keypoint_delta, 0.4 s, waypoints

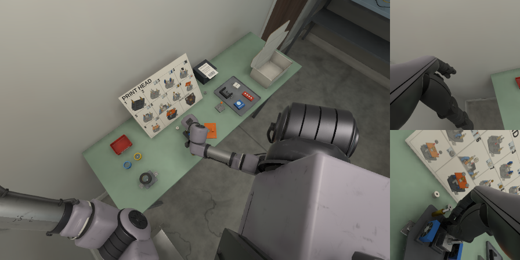R -24 856 367, 20 95 23, -67 -3 74, 9, tips 14 33 124, 21 56 126, 5 57 125, -12 43 56, -28 40 50. L -465 415 -7, 0 100 0, 92 0 -40, 96, tips 15 12 123, 26 -105 124, 5 -106 125, -16 -106 122, -40 -102 103. Base. Head -66 68. Camera 1764, 0 93 38, 100 0 0

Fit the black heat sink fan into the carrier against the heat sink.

R500498500506500494494500506t500495500i500505500m500505500r500500500l500499501 B500500500
